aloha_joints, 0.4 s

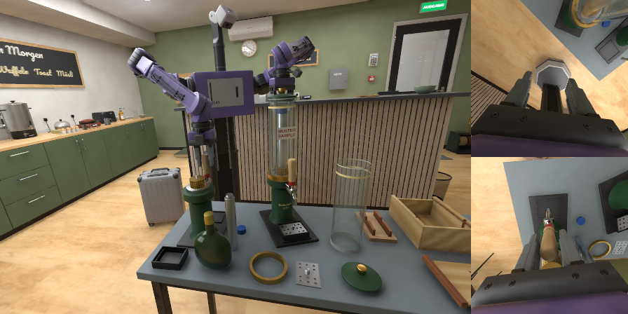R joints 119 33 39 93 98 67 -134, 536 -220 254, 0 1 -100, 40 91 1, 36. L joints 132 34 55 102 95 91 27, 486 135 421, 0 -1 -100, 0 -100 1, 60. Torso joints 839. Base. Camera 1296 -340 498, -91 29 -29, 32 95 -7
[2.301, 0.591, 0.967, 1.783, 1.661, 1.589, 0.466, 0.64, 2.069, 0.583, 0.672, 1.629, 1.718, 1.162, -2.331, 0.38, 0.839, 0.000, 0.000, 0.000]

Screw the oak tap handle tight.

[2.301, 0.591, 0.967, 1.782, 1.661, 1.589, 0.465, 0.64, 2.065, 0.583, 0.676, 1.626, 1.715, 1.166, -2.392, 0.00, 0.839, 0.000, 0.000, 0.001]
